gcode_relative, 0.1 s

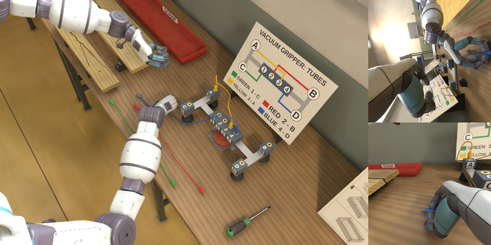R 767 192 -2, 2 59 -81, 100 -5 -1, 0, tips 26 43 132, 27 72 134, 9 54 86. L 845 220 234, 80 -42 -42, 42 90 -11, 9, tips 24 -37 133, 26 -79 135, 9 -55 93. Camera 321 -635 1229, 32 46 -83, 82 -57 0

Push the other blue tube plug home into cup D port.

T1 G91 G1 X-0.2 Y0.1 Z0.6
T1 M100 (thumb) 0.0 1.1 -0.4
T1 M100 (index) 0.3 -1.8 -0.5
T1 M100 (middle) 0.0 0.1 -1.7
T2 G91 G1 X0.0 Y0.0 Z0.0 A0.0 B0.0 C0.0 S9.1
